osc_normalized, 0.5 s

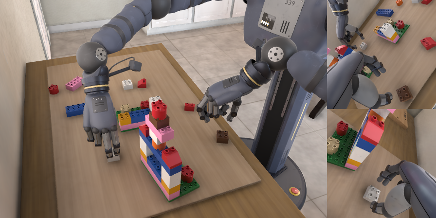R 701 -16 59, -1 0 -100, 37 93 0, 44, tips 15 17 125, 24 76 125, 6 76 125, -10 40 66, -21 39 59. L 440 98 102, -1 0 -100, -77 64 1, 44, tips 15 -17 124, 23 -76 125, 6 -76 125, -10 -40 66, -21 -39 59. Base. Camera 902 474 576, -47 -63 -62, -81 59 1

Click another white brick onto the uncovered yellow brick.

[0.001, 0.000, -0.116, 0.000, 0.000, 0.000, 0.09, 0.000, 0.000, 0.000, 0.000, 0.000, 0.000, 0.000, 0.000, 0.000, 0.000, 0.000, 0.000, 0.000, 0.000, 0.000, 0.000, 0.000, 0.000, 0.000, 0.000, 0.000, 0.09, 0.000, 0.000, 0.000, 0.000, 0.000, 0.000, 0.000, 0.000, 0.000, 0.000, 0.000, 0.000, 0.000, 0.000, 0.000, 0.000, 0.000, 0.000]
